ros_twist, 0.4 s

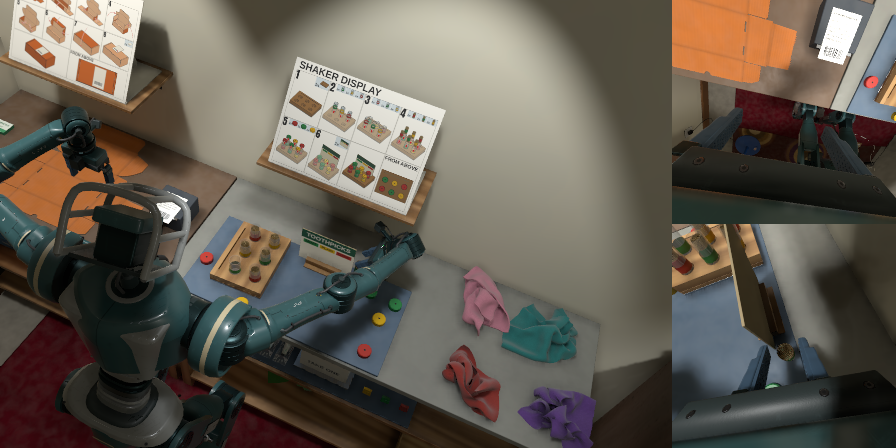R 591 -389 99, 6 62 -78, 100 -9 0, 40. L 332 361 302, 0 0 -100, 0 -100 0, 110. Base. Camera -507 -572 1566, 62 16 -77, 39 -91 12

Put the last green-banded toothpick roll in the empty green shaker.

right_twist: {linear: {x: 0.001, y: 0.002, z: -0.039}, angular: {x: 0.00, y: 0.00, z: 0.00}}
right_gripper: {position: 0.040}
left_twist: {linear: {x: 0.000, y: 0.000, z: 0.000}, angular: {x: 0.00, y: 0.00, z: 0.00}}
left_gripper: {position: 0.110}
cmd_vel: {linear: {x: 0.000, y: 0.000}, angular: {z: 0.000}}
